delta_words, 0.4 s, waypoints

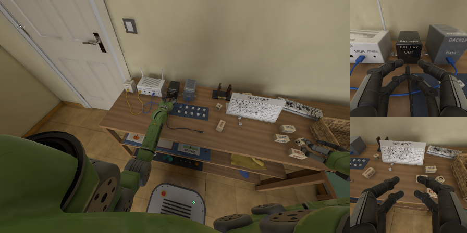R 576 469 196, 8 60 79, 100 0 -10, 36, tips 18 -26 147, 18 26 147, -18 20 147, -18 -19 147. L -43 644 635, 20 37 91, 98 0 -21, 28, tips 18 26 147, 18 -18 146, -18 -10 147, -18 8 148. Base. Camera 702, 0 80 60, 100 0 0

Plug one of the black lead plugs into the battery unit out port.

R right 0 close 1t500500500i500500500m500500500r500500500 L right 8 down 2 away 29 cw 1 open 1t500500500i500500500m500508497r500491496 B500500500
